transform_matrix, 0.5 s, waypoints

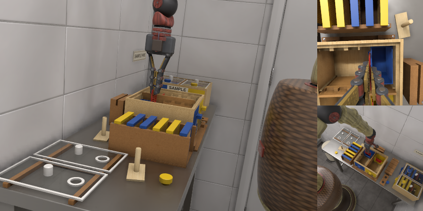R 536 -216 156, 1 5 -100, 100 -10 0, 2. Base. Camera 384 802 349, 13 -96 -24, -98 -15 11
matrix: 0.099 0.995 0.007 0.536 0.994 -0.099 0.053 -0.216 0.053 0.001 -0.999 0.156; gripper: 0.002
base: 0.000 0.000 0.000

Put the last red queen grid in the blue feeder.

matrix: 0.099 0.995 0.015 0.538 0.990 -0.100 0.097 -0.222 0.098 0.005 -0.995 0.153; gripper: 0.000
